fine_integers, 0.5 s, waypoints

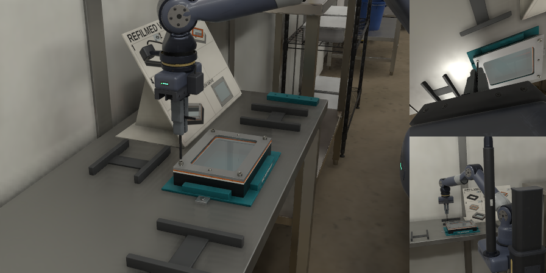R 597 297 992, 0 0 -100, -6 -100 0, 4. Base. Camera 220 1150 1382, 33 -85 -40, -94 -35 -1
59742,29709,99169,-31382,967,-32,441,0,0,0

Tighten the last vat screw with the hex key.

59765,29523,99230,-27263,-15568,30,0,-4,-20,0
